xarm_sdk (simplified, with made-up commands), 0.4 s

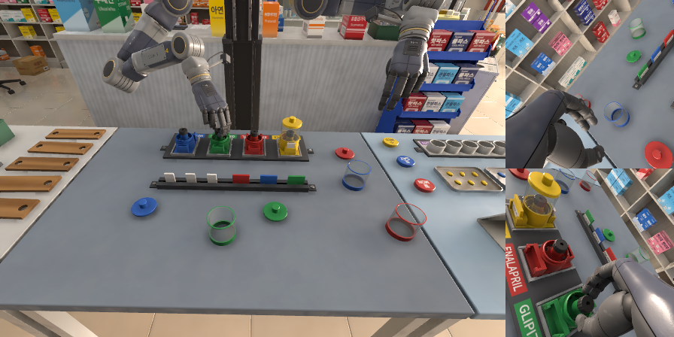R 353 -60 76, 0 -1 -100, 81 59 -1, 30, tips 15 25 124, 24 69 125, 7 69 125, -10 41 60, -22 40 54. L 425 373 203, 0 0 -100, -93 36 0, 29, tips 15 -25 125, 23 -69 126, 6 -69 125, -10 -40 66, -21 -39 60. Base. Camera 982 36 445, -77 1 -64, 0 100 2
right.set_servo_cartesian([353.0, -60.5, 76.3, -179.4, 0.3, 126.1])
right.set_gripper_position(262)
right.move_thumb(14.6, 24.6, 124.4)
right.move_index(23.7, 69.0, 125.1)
right.move_middle(6.5, 69.2, 125.3)
right.move_ring(-10.1, 41.4, 60.0)
right.move_little(-22.0, 40.4, 54.1)
left.set_servo_cartesian([424.5, 372.6, 202.9, 180.0, -0.3, -110.9])
left.set_gripper_position(259)
left.move_thumb(15.3, -24.8, 124.8)
left.move_index(23.5, -69.3, 125.7)
left.move_middle(6.2, -68.8, 125.2)
left.move_ring(-10.1, -40.0, 66.1)
left.move_little(-21.3, -38.6, 59.7)
base.move(0.0, 0.0, 0.0)

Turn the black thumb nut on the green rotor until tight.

right.set_servo_cartesian([354.0, -61.9, 76.8, -179.6, 0.0, 174.8])
right.set_gripper_position(267)
right.move_thumb(15.0, 24.1, 124.4)
right.move_index(23.7, 69.3, 125.1)
right.move_middle(6.5, 69.3, 125.3)
right.move_ring(-10.1, 40.2, 65.3)
right.move_little(-21.8, 39.8, 57.9)
left.set_servo_cartesian([424.7, 373.1, 202.6, 179.9, -0.2, -110.9])
left.move_thumb(15.5, -24.6, 124.6)
left.move_index(23.5, -69.4, 125.7)
left.move_middle(6.2, -68.4, 125.2)
left.move_ring(-10.2, -40.1, 65.5)
left.move_little(-20.9, -38.7, 59.4)
base.move(-0.2, 0.1, 0.0)
